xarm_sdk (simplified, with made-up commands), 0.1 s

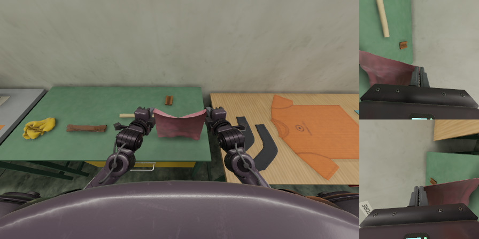R 478 -139 1192, 91 15 -38, -38 -6 -92, 2. L 479 133 1192, 91 -16 -38, 38 -7 92, 2. Base. Head 0 56. Camera 123 0 1643, 56 0 -83, 0 -100 0
right.set_servo_cartesian([478.3, -139.1, 1192.2, -112.6, 0.0, -80.7])
right.set_gripper_position(14)
left.set_servo_cartesian([478.8, 132.7, 1191.7, 112.6, -0.1, 80.0])
left.set_gripper_position(15)
base.move(0.0, 0.0, 0.0)
head.move(-0.1, 56.1)

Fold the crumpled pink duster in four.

right.set_servo_cartesian([497.0, -139.0, 1179.2, -114.1, 0.3, -81.2])
right.set_gripper_position(0)
left.set_servo_cartesian([498.5, 132.1, 1178.2, 113.6, 0.1, 80.8])
left.set_gripper_position(10)
base.move(0.1, 0.0, 0.0)
